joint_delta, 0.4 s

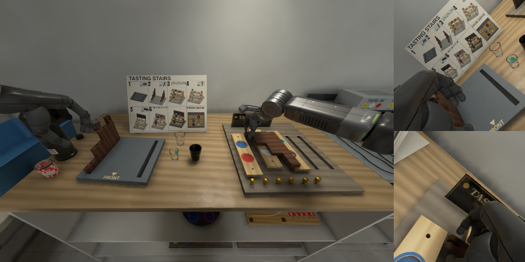R joints 113 42 -106 81 78 -57 44, 654 -244 58, 0 0 -100, 100 2 0, 21, tips 15 22 124, 15 72 125, 6 43 75, -9 40 66, -21 39 59. L joints 136 77 -87 120 98 -84 32, 404 300 235, 8 -3 -100, -96 26 -9, 36, tips 16 -21 124, 23 -72 125, 6 -72 126, -10 -40 66, -22 -39 60. Torso joints 210. Base. Head 0 29. Camera 148 1 431, 81 0 -59, 0 -100 0

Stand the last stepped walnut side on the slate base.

R493501499501493506504499t500502500i500499500m500501499r500500500l500500500 L500500500500500500500501t500500500m500500500r500500499l500500500 B500500500 E501500
